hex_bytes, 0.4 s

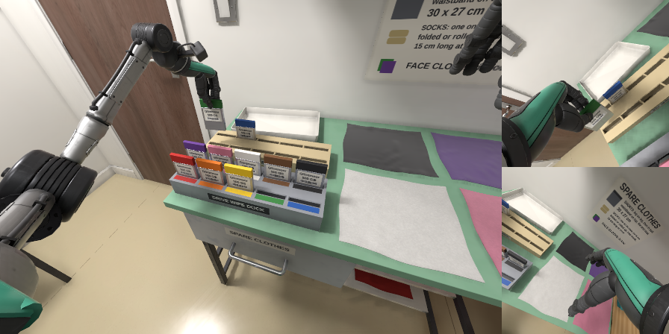R 278 101 257, 0 100 0, 34 0 94, 96, tips 15 -12 123, 21 106 124, 4 106 125, -13 107 122, -28 104 102. L -135 242 577, 3 100 8, -49 8 -87, 3, tips 17 -38 124, 21 -58 125, 4 -54 125, -12 -51 121, -28 -52 109. Base. Head 20 30. Camera 1230, -5 66 75, 100 7 0

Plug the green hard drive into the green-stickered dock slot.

800800800800800800000800800800800800800800800800800800800800800800A709275BF800800800FFF800800800800800800800800800800800800800800800800800800800800
